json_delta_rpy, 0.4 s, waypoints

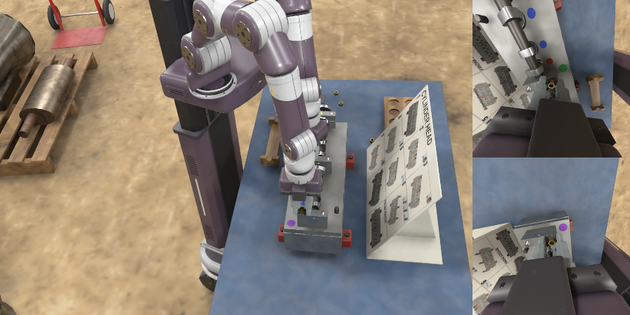R 381 -329 186, 0 0 -100, -94 -34 0, 22. L 315 -146 186, 1 1 -100, -98 18 -1, 22. Base. Camera 768 -1077 1196, -43 58 -69, 86 50 -12

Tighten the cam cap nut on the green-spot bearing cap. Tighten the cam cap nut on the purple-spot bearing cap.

{"right": {"position": {"x": 0.2, "y": -0.9, "z": 0.2}, "rotation": {"roll": -0.1, "pitch": 0.3, "yaw": 54.9}}, "left": {"position": {"x": -0.2, "y": -0.4, "z": 0.5}, "rotation": {"roll": -0.7, "pitch": 0.1, "yaw": 54.6}}, "base": {"forward": 0.0, "left": 0.3, "turn_left": 0.0}}
